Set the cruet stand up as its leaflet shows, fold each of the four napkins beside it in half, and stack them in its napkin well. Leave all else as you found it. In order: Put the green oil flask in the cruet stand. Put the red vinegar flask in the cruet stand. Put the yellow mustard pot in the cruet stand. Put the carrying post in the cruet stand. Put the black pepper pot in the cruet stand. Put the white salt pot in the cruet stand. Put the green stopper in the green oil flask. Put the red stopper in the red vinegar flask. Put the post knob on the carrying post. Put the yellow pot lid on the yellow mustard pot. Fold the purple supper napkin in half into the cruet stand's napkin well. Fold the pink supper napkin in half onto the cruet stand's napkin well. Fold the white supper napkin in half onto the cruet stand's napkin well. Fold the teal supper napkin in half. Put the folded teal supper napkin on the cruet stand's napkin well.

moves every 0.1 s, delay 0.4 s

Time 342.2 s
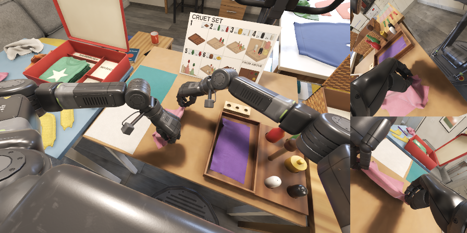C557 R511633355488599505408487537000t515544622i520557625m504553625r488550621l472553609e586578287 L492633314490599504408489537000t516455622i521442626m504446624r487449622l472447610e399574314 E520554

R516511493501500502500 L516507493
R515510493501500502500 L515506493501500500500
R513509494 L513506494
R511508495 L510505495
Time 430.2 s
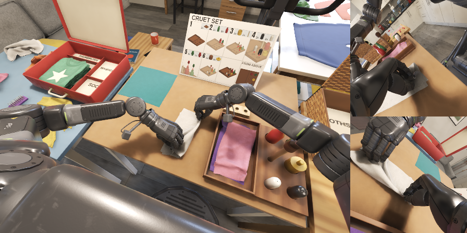C557 R528645347495600502407494537000t514542625i522552626m503550627r487547622l472549609e597585277 L495647315519598491411521541018t516468624i521436625m504436626r487435621l472433609e396587305 E520554

L502502499503501505500t496522502i500497500m500497500r500497500l500497500
L503502498503500506500t496522501
L503503499503500506500m500497500r500497500l500497500
L502503499503500505500t498519500i500496500m500496500r500496500l500496500
L502503499502500504500i500497500
L503503498501500504500t500514499i500495500m500495500r500495500l500495500
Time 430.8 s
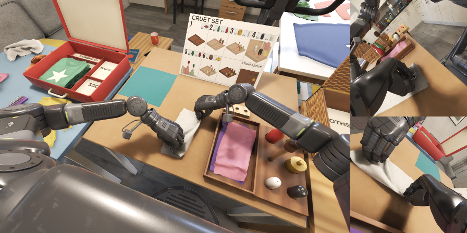C557 R528645347495600502407495537000t514542625i522552626m503550627r487547622l472549609e597585277 L496647314516598493411517542023t515473625i521435625m504435626r487435621l472433609e397587306 E520554

L503503498501500503500t501510499r500496500
L502502498t502509499i500495500m500495500r500495500l500495500
L502502498500500501500t502508499i500494500m500494500r500494500l500494500
L503501498t503506500
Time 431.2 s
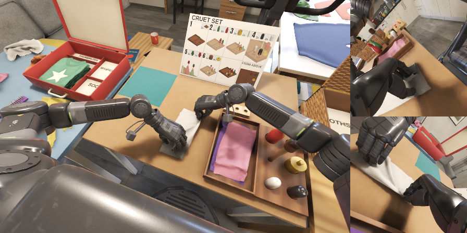C557 R528645347495600502407494537000t514542625i522552626m503550627r487547622l472549609e597585277 L497647314509600497410509542040t512485625i521430625m504430626r487430621l472428609e400588308 E520554

L503501497t503505500i500494500m500494500r500494500l500495500
L503501497500500500500t503503500l500496500
L503501497t503505500i500501500m500502500r500499500l500499500
L503501497500500501500t502500500i500502500m500502500r501500500l500499500
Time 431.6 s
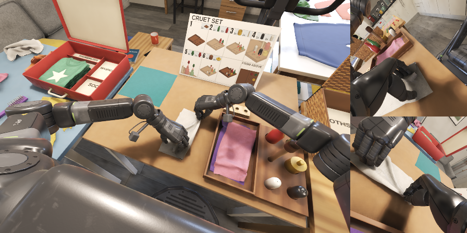C557 R528645347495600502407495537000t514542625i522552626m503550627r487547622l472549609e597585277 L498648314506600498409506542053t513493624i521425625m504425626r487424621l472422609e401588309 E520554

L502501496t502497500i500497500m500497499r500497500l500496500
L503501496t501494501i500493500m500492500r500494500l500494500
L503500496500500500500i500493500r500494500
L504500497t501497501i500493500m500493500r500494500l501498500
